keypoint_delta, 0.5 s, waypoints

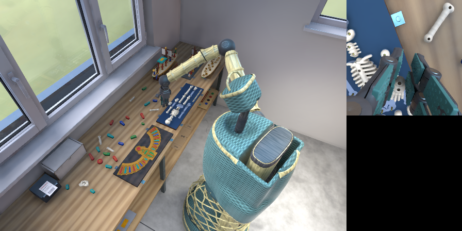R -55 1268 1306, -2 100 0, -42 -1 91, 16. Base. Camera 1348, 1 73 68, 100 -1 0

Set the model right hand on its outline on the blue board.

R655503527510501511493501488 B500500500
